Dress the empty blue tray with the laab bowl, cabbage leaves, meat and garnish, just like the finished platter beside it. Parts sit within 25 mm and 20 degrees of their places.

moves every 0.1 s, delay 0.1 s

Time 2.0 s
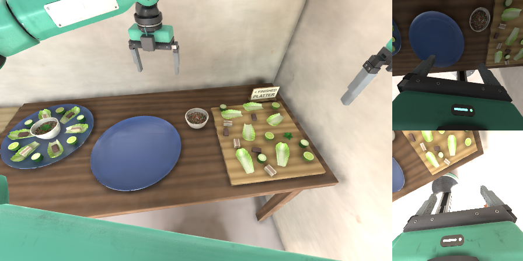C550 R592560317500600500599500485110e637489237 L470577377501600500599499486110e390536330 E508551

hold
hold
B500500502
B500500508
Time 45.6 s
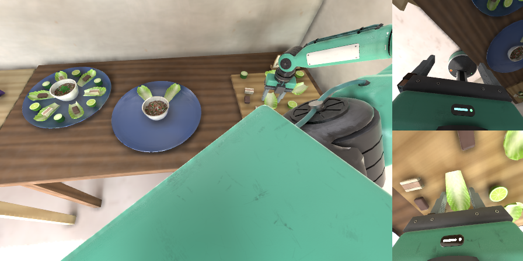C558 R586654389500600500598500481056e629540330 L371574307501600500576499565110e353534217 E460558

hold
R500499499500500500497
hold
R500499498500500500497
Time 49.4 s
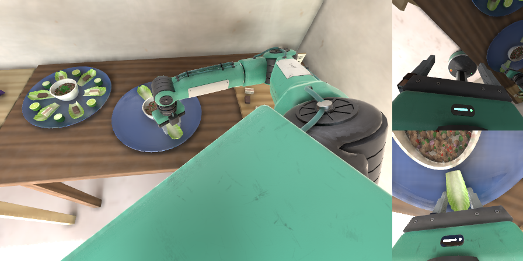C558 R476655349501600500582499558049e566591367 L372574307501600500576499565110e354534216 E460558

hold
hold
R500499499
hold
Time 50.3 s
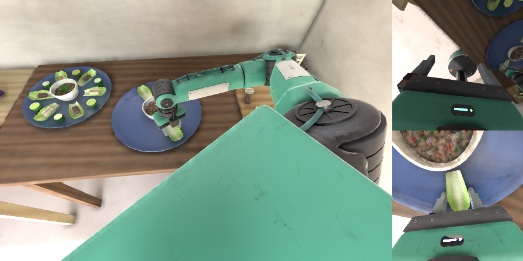C558 R476657349501600500582500558062e566592367 L372574307501600500576499565110e354534216 E460558

hold
R501497499
R500485499
R502472501
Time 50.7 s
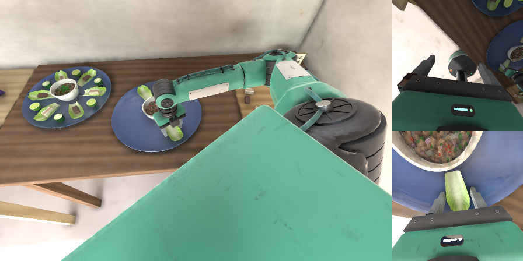C558 R476657349501600500582500558062e567592367 L372574307501600500576499565110e354534216 E460558

R514462508
R529458517500500500503
R545471526500497500500
R555487533500493500500
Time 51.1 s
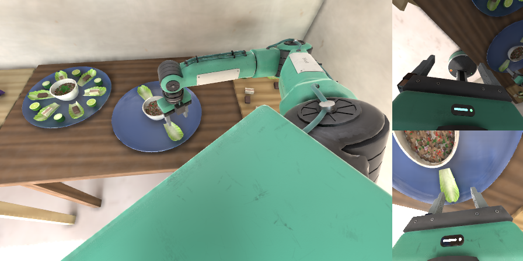C558 R484641354500600500581500558065e574584368 L372574307501600500576499565110e354534216 E460558

R560497536500488500500
R560498537501485500500
R560499536501484500500
R559499536500484500500
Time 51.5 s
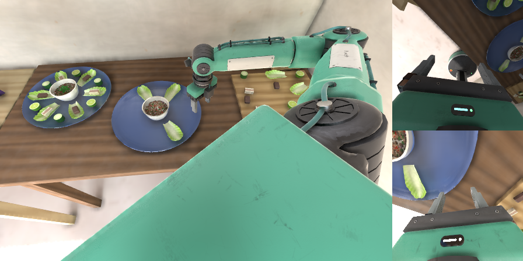C558 R509640370500600500569500572065e598572360 L372574307501600500576499565110e354534216 E460558

R559499536500483499500
R559498537501483499500
R559498536501483500500
R560499536500483500500
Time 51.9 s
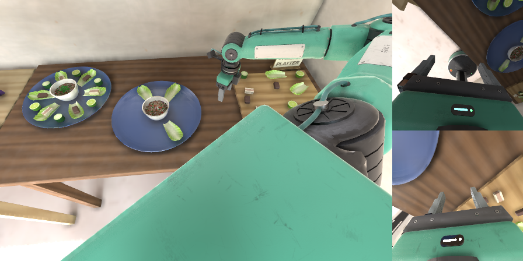C558 R534640386500600500550500587065e614559350 L372574307501600500576499565110e354534216 E460558

R560499536500484499500
R559498536501484499500
R559498536501483500500
R559498536500483500500
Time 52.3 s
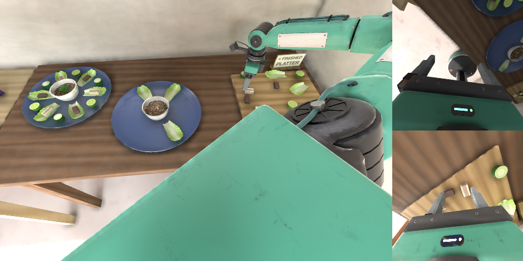C558 R559640402500600500528500596065e622551342 L372574307501600500576499565110e354534216 E460558

R559498536501483499500
R558499536501483499500
R557501534501483499500
R553504532500484500500
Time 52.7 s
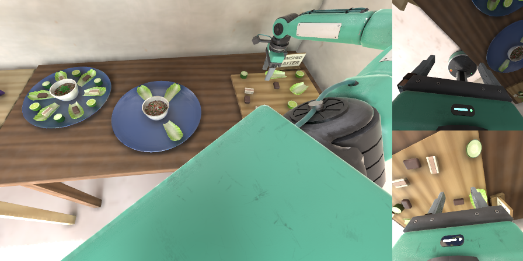C558 R584640418500600500504500600065e623549340 L372574307501600500576499565110e354534216 E460558

R545509527500487500500
R534514520501490499500
R519515511
R508513504
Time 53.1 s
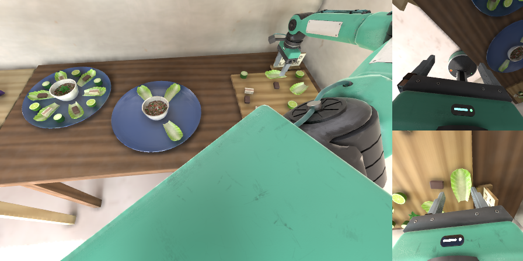C558 R602645429500600500486500599065e620553343 L371574307501600500576499565110e353534216 E460558

R502508500
hold
hold
hold
hold
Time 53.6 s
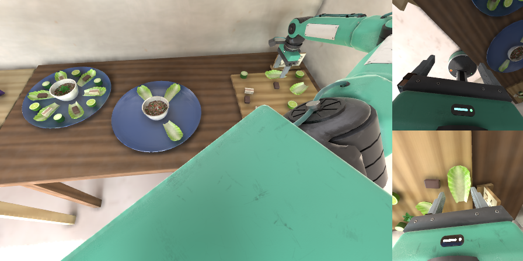C558 R603648430500600500486500599065e619555345 L371574307501600500576499565110e353534216 E460558

R499498499
R499497499
hold
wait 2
R499501502500503500500
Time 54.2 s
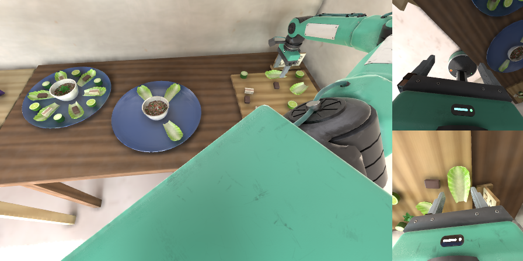C558 R603647430500600500486500599065e619555345 L371574307501600500576499565110e353534216 E460558

R498505505500506500500
R498510504500505500500
R500513501
R500512499
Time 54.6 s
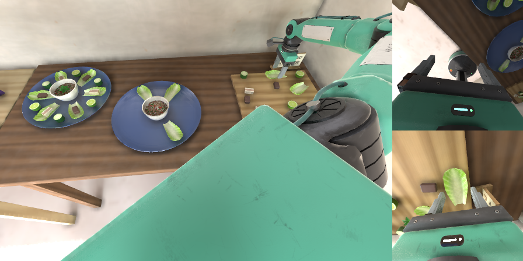C558 R603651432500600500492500600065e617557346 L371574307501600500576499565110e354534216 E460558

R500508499
R500503499
hold
hold
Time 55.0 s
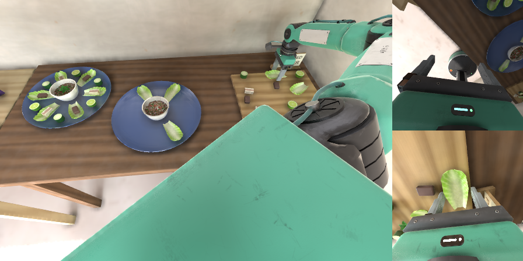C558 R603654432500600500492500600065e616559348 L371574307501600500576499565110e353534216 E460558

R500499498500500500497
hold
hold
R500498499500500500497
hold
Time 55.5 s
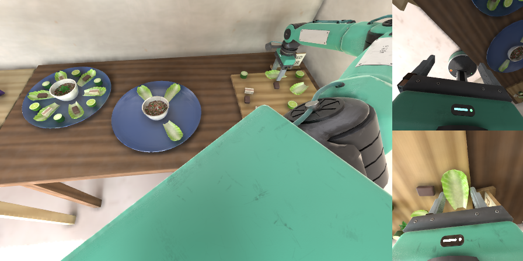C558 R603654432500600500492500600062e616559348 L371574307501600500576499565110e353534216 E460558

R500498499500500500497
hold
R500498498500500500497
hold
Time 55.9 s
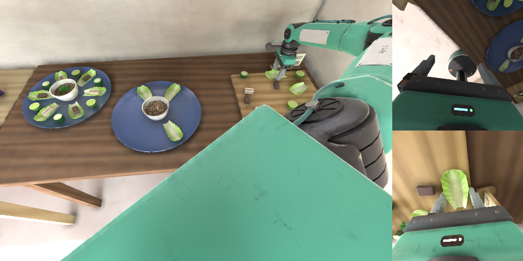C558 R603654432500600500492500600056e616559348 L371574307501600500576499565110e353534216 E460558

R500499499501500500497
R500499499
hold
R500493499500500500497
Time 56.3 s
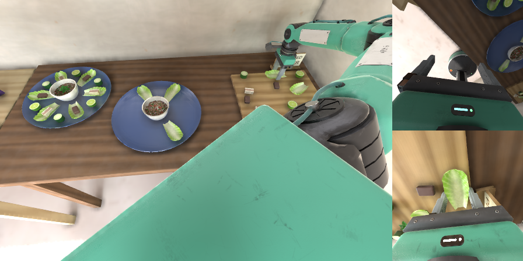C558 R603654432500600500492500600051e616559348 L371574307501600500576499565110e354534216 E460558

R500483499
R500477498
R500478498
R499484499
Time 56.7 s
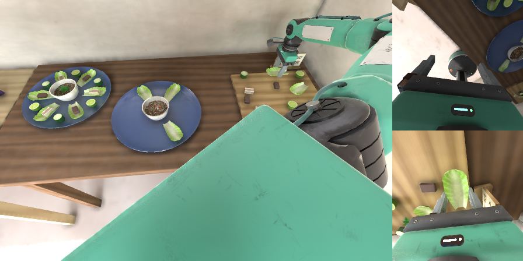C558 R603649432500600500492500600050e617557346 L371574307501600500576499565110e353534216 E460558

hold
hold
R500499498
hold
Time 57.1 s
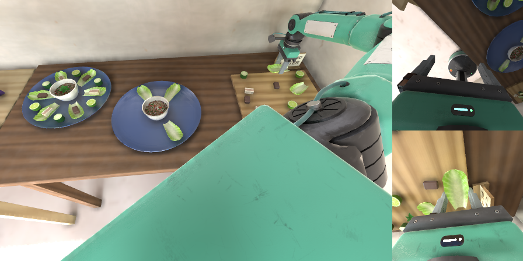C558 R603645432500600500492500600050e618556346 L371574307501600500576499565110e353534216 E460558

R494496496
R483492493
R467488488
R451486482
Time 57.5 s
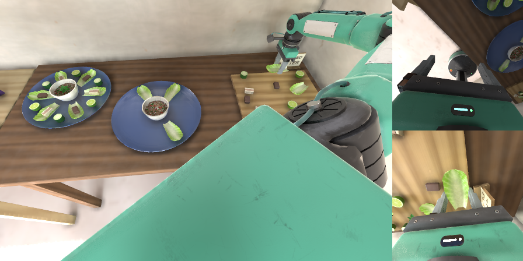C558 R599644431500600500492500600050e619555345 L371574307501600500576499565110e353534216 E460558

R441488478
R437492477
R435496477
R436498477
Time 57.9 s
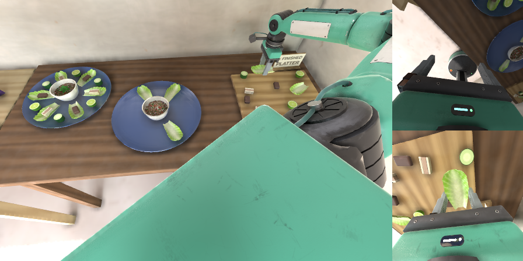C558 R576640422501600501492500600050e619554345 L371574307501600500576499565110e354534216 E460558

R435499477
R435499477
R435499476
R435499476499499501500e474521520
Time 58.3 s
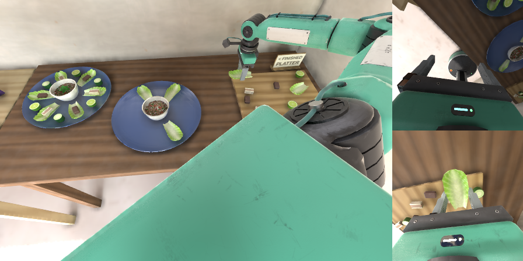C558 R549640413501600501492499600050e614560350 L372574307501600500576499565110e354534216 E460558

R435499476e469521522
R435498477
R436499477
R436500477
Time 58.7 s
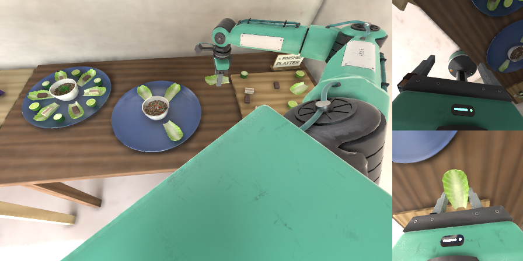C558 R521639403500600500491500600050e602569358 L372574307501600500576499565110e354534216 E460558

R435500477
R435499476
R435499476e446519516
R435499476e443516514
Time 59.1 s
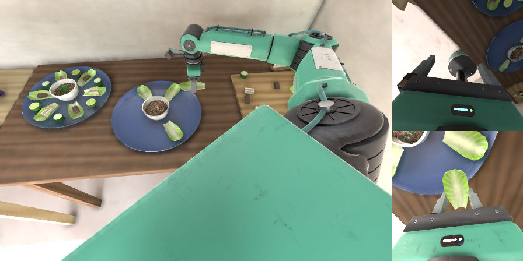C558 R493639394500600500491500600050e583579366 L372574307501600500576499565110e354534216 E460558

R435499477e440515511
R436499477e438515507
R436499477e437511504
R436499477
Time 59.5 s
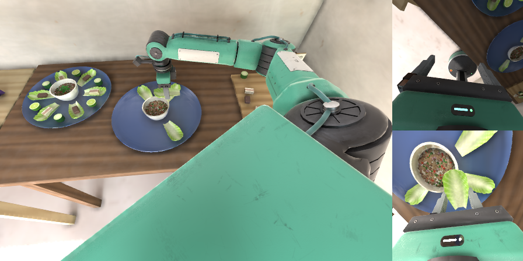C558 R466640384500600500491500600050e558586371 L372574307501600500576499565110e354534216 E460558

R436499477
R437501477
R444509480
R459523485500500501500
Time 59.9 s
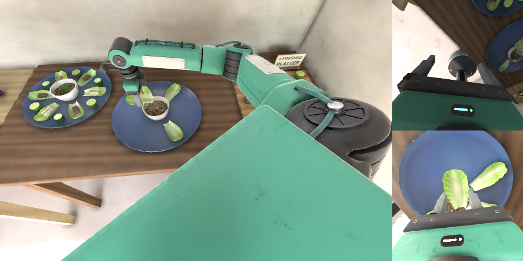C558 R438640375501600500491500600050e532589369 L372574307501600500576499565110e354534216 E460558

R476533491
R492534496
R500528499
R502519500
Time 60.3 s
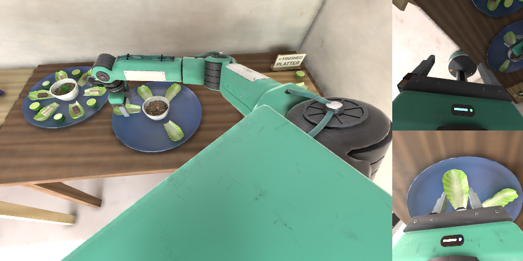C558 R426652370500600500491500600050e520594364 L372574307501600500576499565110e355534216 E460558

R502510500500500500500
R501504500
hold
hold
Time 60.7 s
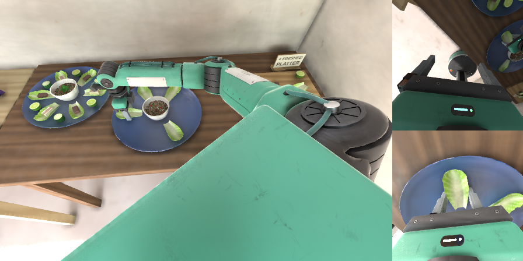C558 R426657371500600500491500600050e519597363 L372574307501600500576499565110e354534216 E460558

hold
R501500499500500500513
hold
hold
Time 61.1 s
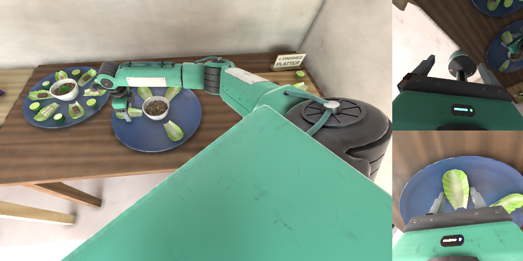C558 R426658370500600500491500600063e519597363 L372574307501600500576499565110e354534216 E460558

hold
R501492500e498494502
R501480500
R509466501
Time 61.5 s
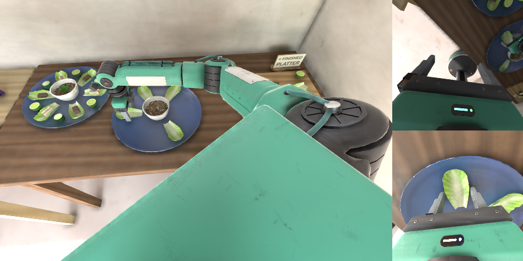C558 R426656370500600500491500600063e520596364 L372574307501600500576499565110e354534216 E460558

R522457503
R539462507
R555477510500498500500
R565491511500497500500e561493509
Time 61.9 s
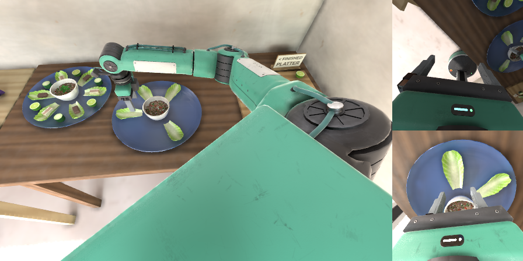C558 R438641373500600500491500600063e529590368 L372574307501600500576499565110e354534216 E460558

R569498512500496500500e564490506
R569500511500494499500e565490501
R568500511500494499500
R568499511499494500500
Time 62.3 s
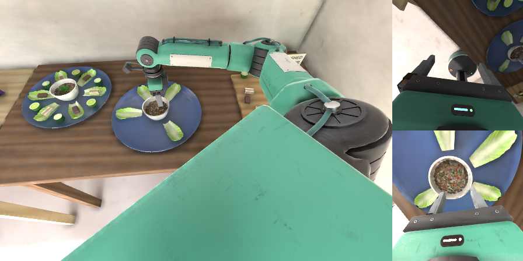C558 R466639378500600501483499599063e556586371 L372574307501600500576499565110e354534216 E460558

R568499512500495500500
R568499512500495499500
R567499511500494499500
R566499511500494500500
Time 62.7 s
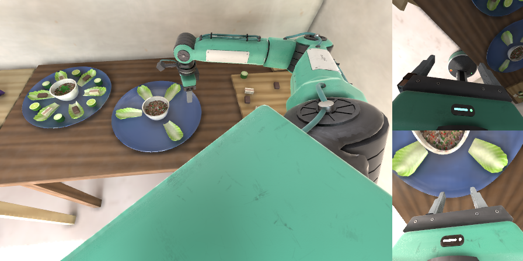C558 R494639383500600500476500597063e583580366 L372574307501600500576499565110e354534216 E460558

R567499511500495500500
R567499511500495500500
R567499511500494499500
R567498511500494499500
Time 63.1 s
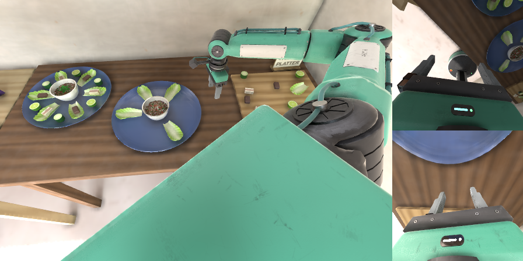C558 R523640389500600500468500595063e606567356 L372574307501600500576499565110e354534216 E460558

R566498511500495500500
R567499511500495500500
R567499511500494499500
R566498511500494499500e518473476
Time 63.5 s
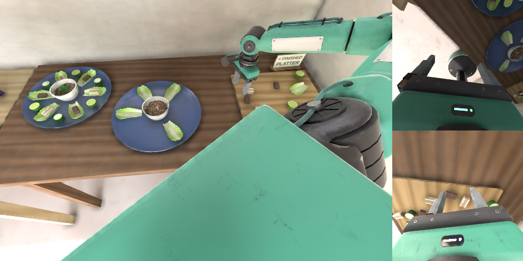C558 R552640394500600500460500592063e621552343 L372574307501600500576499565110e354534216 E460558

R566498511500495500500e516478476
R567498511501495500500
R567498511501494500500
R567498511500494499500
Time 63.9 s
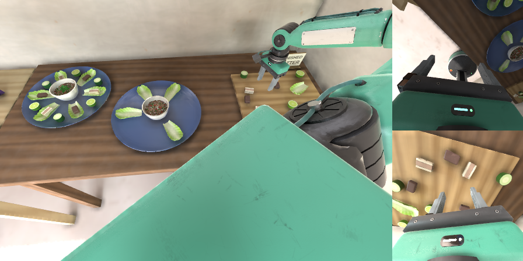C558 R580639399500600500453500588063e628541333 L372574307501600500576499565110e354534217 E460558

R567499511500495499500
R564501511500495500500
R562503510500494500500
R555507508501495499500
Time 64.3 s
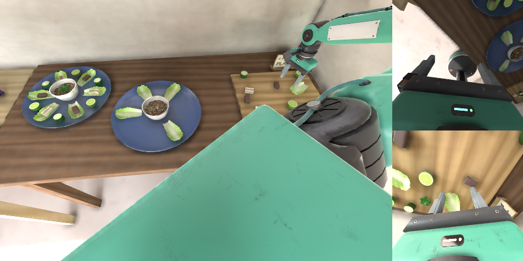C558 R608640405499600499446500584063e630536328 L371574307501600500576499565110e354534217 E460558

R543511506501496499500
R528514504
R514514502
R505509500
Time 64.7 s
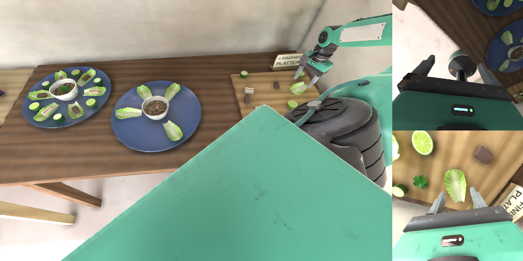C558 R624645408500600500442500581063e629538329 L371574307501600500576499565110e353534217 E460558

R501503499
hold
hold
hold
R501507499
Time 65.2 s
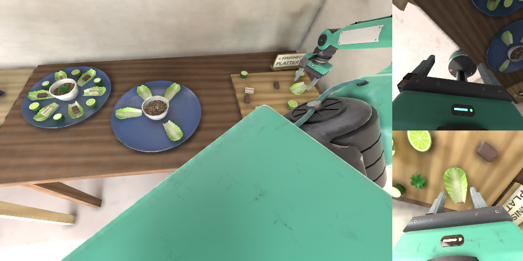C558 R625647408500600500442500581063e629539330 L371574307501600500576499565110e353534216 E460558

R502515499500499500500
R502516499
R501511499
R500506498
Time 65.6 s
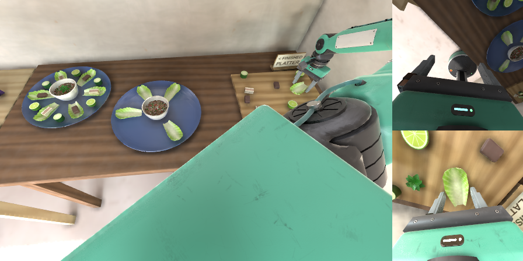C558 R626652408500600500441500581063e628541332 L371574307501600500576499565110e353534216 E460558

hold
hold
R500498499500500500497
hold
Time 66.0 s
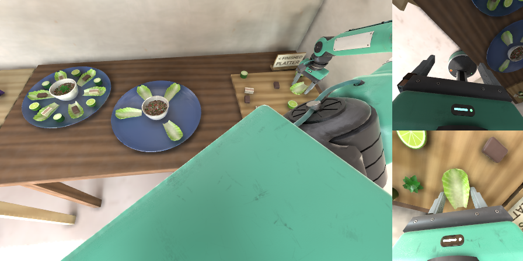C558 R626654408500600500441500581063e628542333 L371574307501600500576499565110e353534216 E460558

R500498499500500500497
hold
R500498499500500500497
hold
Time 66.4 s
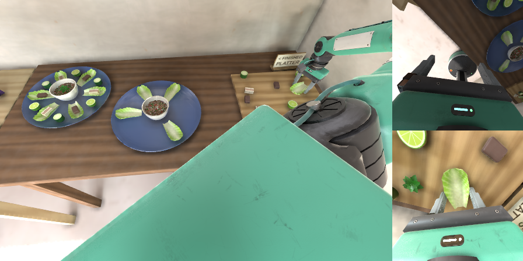C558 R626654408500600500441500581058e628542333 L371574307501600500576499565110e353534216 E460558

R500499499501500500497
hold
R500499498500500500497
hold
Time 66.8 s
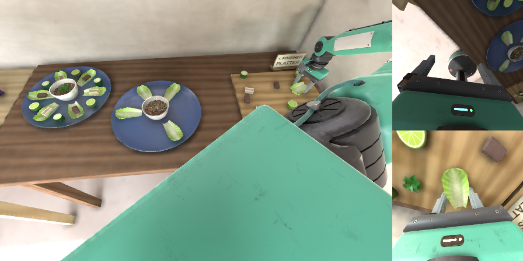C558 R626654408500600500441500581052e628542333 L371574307501600500576499565110e353534216 E460558

R500497499
R500488499
R500479499500500500497
R500477498
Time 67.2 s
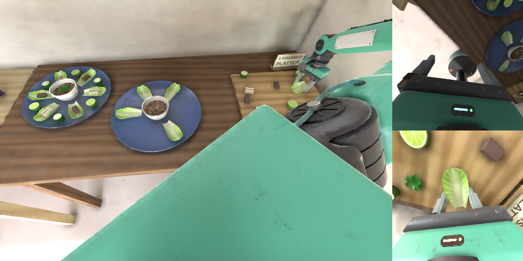C558 R626652408500600500441500581050e628541332 L371574307501600500576499565110e353534216 E460558

R499481498
R499489499
R500495499
hold
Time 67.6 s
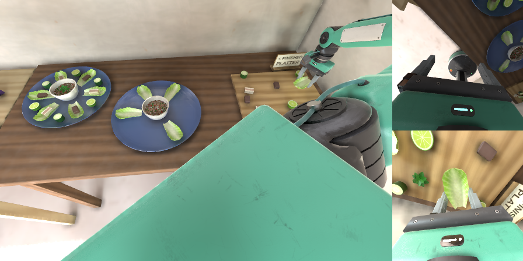C558 R626645408500600500441500581049e629538329 L371574307501600500576499565110e353534217 E460558

hold
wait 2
R488494495
R473490490500498500500
R456487484500496500500e504494492
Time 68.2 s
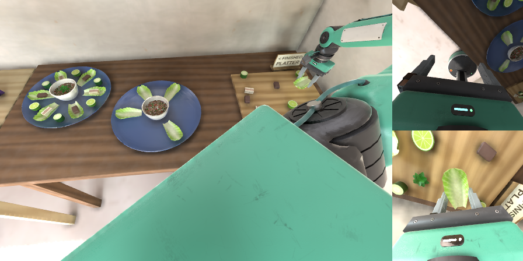C558 R624644407500600500441500581049e629537329 L371574307501600500576499565110e353534216 E460558

R444487480500495500500
R436490478500495500500
R434494477500495500500
R433497477500494500500
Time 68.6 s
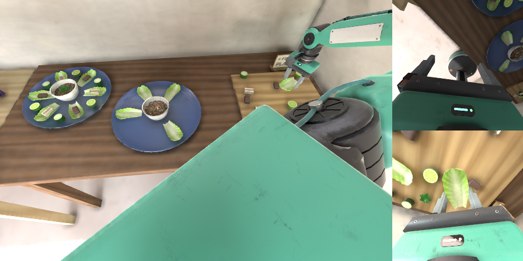C558 R602640400500600500436500577049e631535326 L371574307501600500576499565110e353534217 E460558

R433499476500494501500
R434500476500495501500
R434499476500495501500
R434499477500495500500
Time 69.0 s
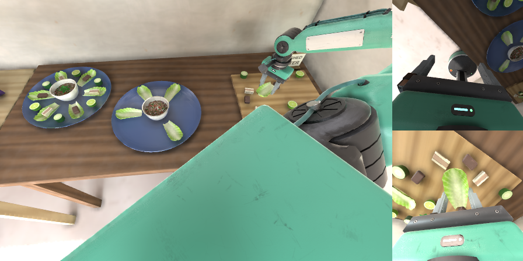C558 R574640390500600500430500571049e629537330 L371574307501600500576499565110e354534217 E460558

R433499476499495500500
R434500477499495500500
R434499477500494501500
R434499477500494501500
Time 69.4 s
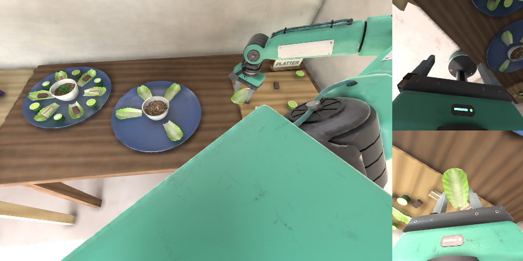C558 R546640380501600500425501566049e622549341 L372574307501600500576499565110e354534217 E460558

R433499476500495500500
R433500476500495500500e454542535
R433499477500495501500
R433498477500495501500
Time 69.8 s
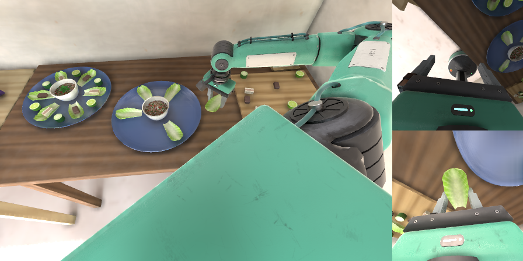C558 R517640371501600500420501560049e607567354 L372574307501600500576499565110e354534217 E460558

R434500476500495500500
R434500476500494500500
R434499476500494500500
R434499477500495500500
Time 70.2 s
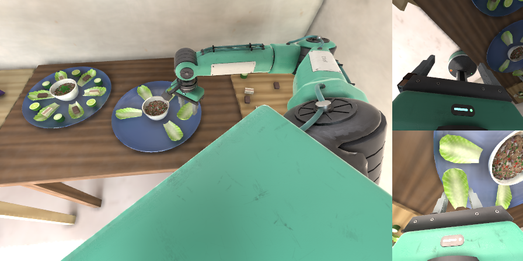C558 R489640361500600500415500553049e582582366 L372574307501600500576499565110e354534216 E460558

R434499477500495501500
R435500476500495501500e429514504
R438503477500495501500
R448515481500496500500
